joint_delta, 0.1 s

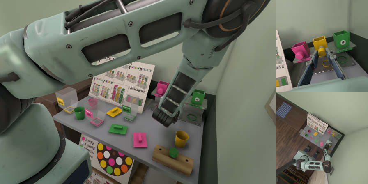R joints 56 63 26 119 -37 -60 -18, 621 -194 148, 97 1 -26, 1 -100 0, 30. Torso joints 388. Base. Camera -32 -270 506, 80 37 -48, 45 -89 5

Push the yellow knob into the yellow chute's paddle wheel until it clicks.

R495501502493505505501470
